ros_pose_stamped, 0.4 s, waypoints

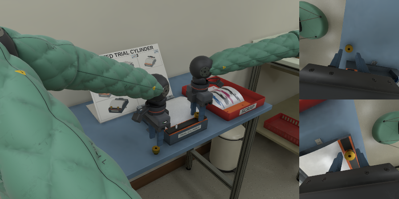R 665 -269 77, -1 0 -100, -98 18 1, 41. L 660 -47 68, 0 0 -100, 99 -10 0, 41. Base. Camera 150 355 597, 70 -52 -49, -60 -80 -2
right_pose: {position: {x: 0.6649, y: -0.2686, z: 0.0772}, orientation: {x: 0.639, y: -0.770, z: -0.002, w: 0.002}}
right_gripper: {position: 0.0414}
left_pose: {position: {x: 0.6597, y: -0.0473, z: 0.0678}, orientation: {x: 0.742, y: 0.670, z: -0.001, w: 0.000}}
left_gripper: {position: 0.0406}
base: {forward: 0.0000, left: 0.0000, turn_left: 0.000}

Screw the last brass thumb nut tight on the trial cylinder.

right_pose: {position: {x: 0.6643, y: -0.2689, z: 0.0773}, orientation: {x: 0.899, y: -0.437, z: -0.005, w: 0.002}}
left_pose: {position: {x: 0.6592, y: -0.0476, z: 0.0682}, orientation: {x: 0.743, y: 0.670, z: -0.001, w: 0.001}}
base: {forward: -0.0001, left: 0.0000, turn_left: -0.001}
